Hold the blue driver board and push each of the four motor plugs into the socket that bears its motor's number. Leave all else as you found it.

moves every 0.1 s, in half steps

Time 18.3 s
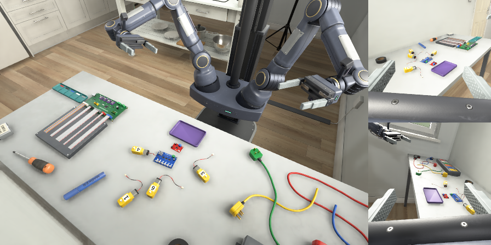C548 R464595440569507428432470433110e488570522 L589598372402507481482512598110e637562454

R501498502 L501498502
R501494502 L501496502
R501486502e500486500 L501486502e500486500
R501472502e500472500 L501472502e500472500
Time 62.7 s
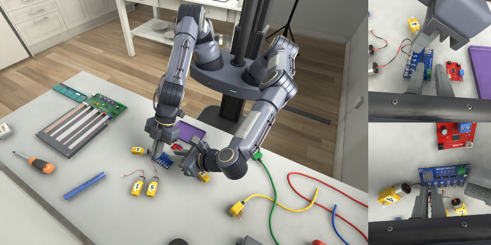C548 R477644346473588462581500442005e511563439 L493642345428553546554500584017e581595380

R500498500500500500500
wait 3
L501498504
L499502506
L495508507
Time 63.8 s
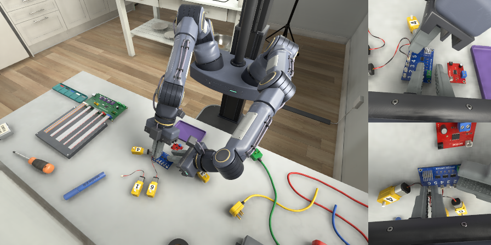C548 R477644345473588462581500442005e511563439 L491644346428553545554500584017e580596380

hold
hold
L501498504
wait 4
L503498503
hold
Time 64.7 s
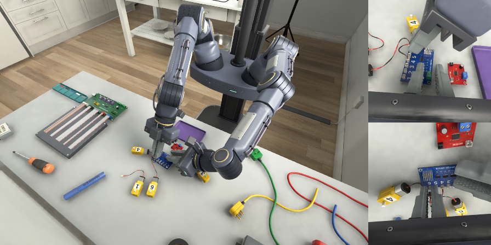C548 R477644345473588462581500442005e511563439 L490645347428553545554500584017e580596380

hold
hold
R500498503500498500500 L501498504500500500492
R500498503502498499500
R501498502502496499500
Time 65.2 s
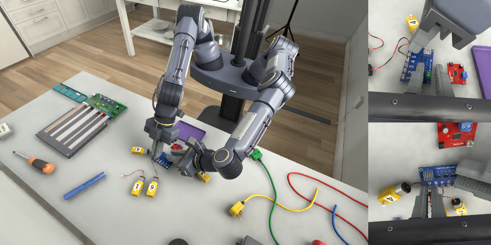C548 R477644346473589462582500443005e510563439 L491645347428553545554500584017e580596380

R502500499504496499500
R500500500504496499500 L503502503500500500494
R500500500503496497500 L503504503499500498497
R501500502503496497500 L503508503500500497497
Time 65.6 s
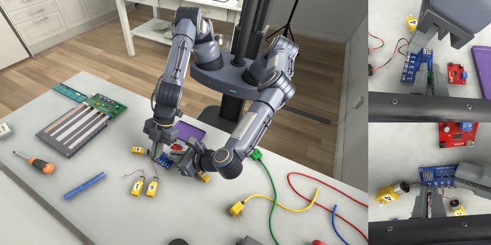C548 R477644345476590464584501445005e509565439 L491645347428553545553500585007e580596380

L503512503499500496500
R501500502
R500500500500498500500
hold
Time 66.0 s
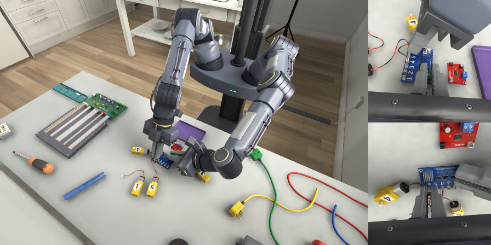C548 R478645345477590464584501446005e509566438 L491645347429553545553500585006e580596380

hold
R500498503498502501500
R500500503496502501500
R501504502
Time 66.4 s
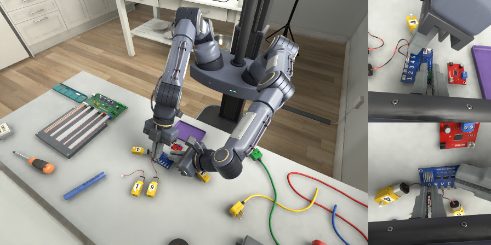C548 R477645345476590463584500446005e509565439 L491645347429553545553500585006e580596380

R500506503498500501500
R500506503
R500508503
R500508503
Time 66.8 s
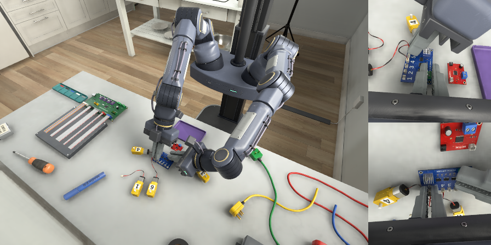C548 R477646345475589462584500446005e509565438 L491645347429553545553500585006e580596380

R500508503
R500508503
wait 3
R500508503
hold
R500510503
R501514504
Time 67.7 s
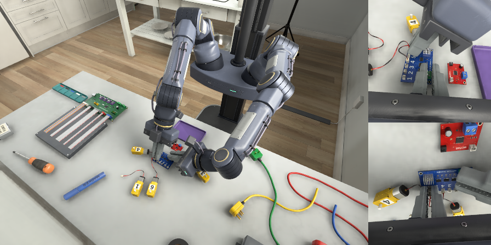C548 R477646345475589462584500446005e509565438 L491645347429553545553500585006e580597380

R501516504
R501520504
R501522507
R501522507
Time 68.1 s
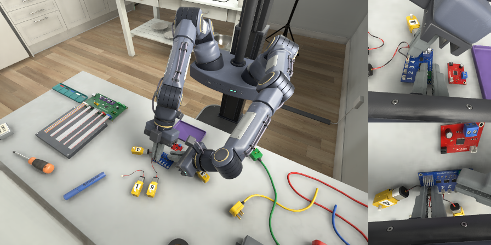C548 R478647345475589461584500446005e509565438 L491645347428553545553500585006e580597381

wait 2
R501510504502500499510
R500502503500500500505
R500500503
R500498503
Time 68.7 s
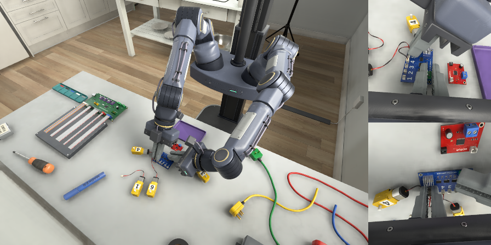C548 R478647345475588461584500446005e510565439 L491645347428553545553500585006e580597380

hold
R499496498
R491488489502500499500
R486480480503500497500
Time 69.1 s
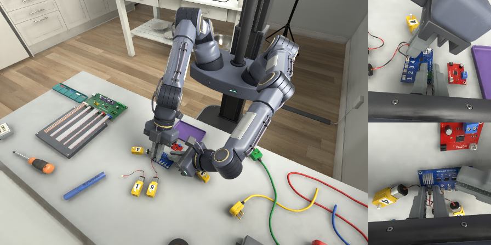C548 R477646344475589462584500446009e509566438 L491645347428553545553500585006e580596380

R490484485
hold
hold
R500498503
R500498503500500500497
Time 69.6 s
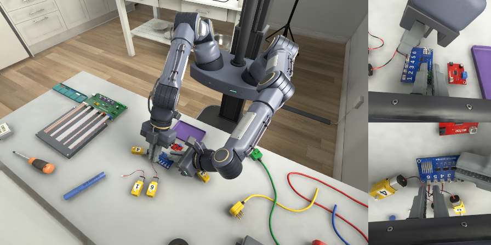C548 R476644342476590463584500446009e508568437 L491645347429553545553500585006e580596380

hold
hold
hold
hold
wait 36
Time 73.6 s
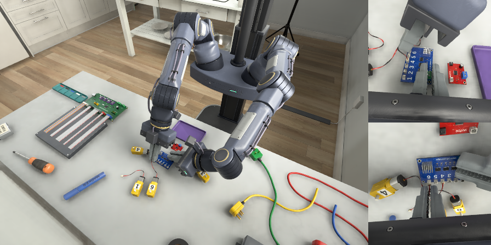C548 R476644342476590463584500446003e508568437 L491645347429553545553500585006e580596380

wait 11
R500502503
R500506503
R500508503
R500510503
